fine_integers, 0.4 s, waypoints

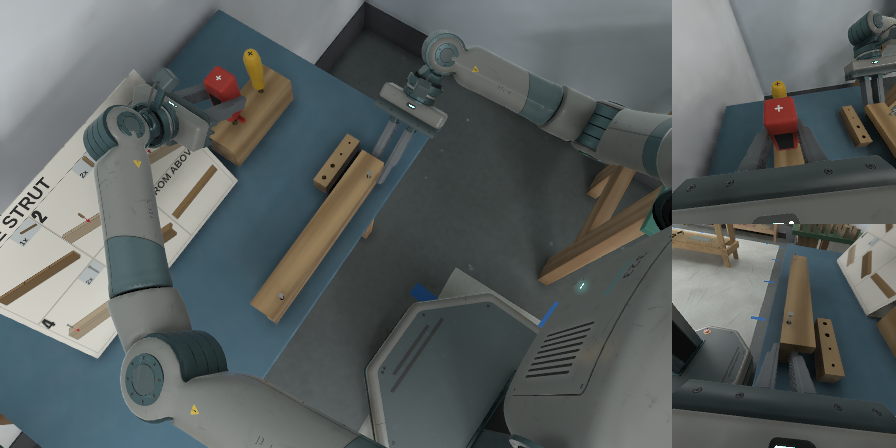R 489 -162 20, -4 79 -61, 100 5 0, 18. L 760 -68 162, 4 -77 -64, -100 -5 0, 42. Base. Camera 295 220 1002, 19 -24 -95, -80 -60 0
48851,-16158,1957,-16275,-17097,-7983,1780,75956,-6773,16197,17461,-16627,8214,4169,0,0,0

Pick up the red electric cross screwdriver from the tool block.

48810,-16129,1973,-16183,-16998,-8109,0,75956,-6773,18697,17455,-16582,8197,3159,-3,49,3
